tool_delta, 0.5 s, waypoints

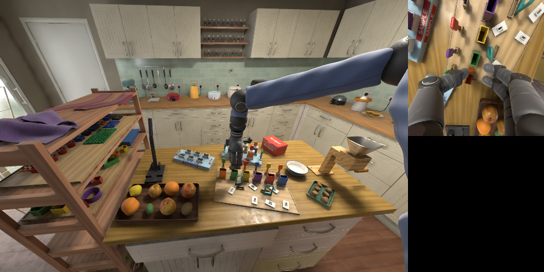R 157 504 577, 0 100 0, 7 0 -100, 29, tips 0 -27 176, 15 24 178, -15 24 178. Base. Head -5 30. Camera 640, 0 50 87, 100 0 0

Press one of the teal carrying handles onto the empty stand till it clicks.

R538545517500500488503t500499500i500502500m500502500 B500500500 E501500
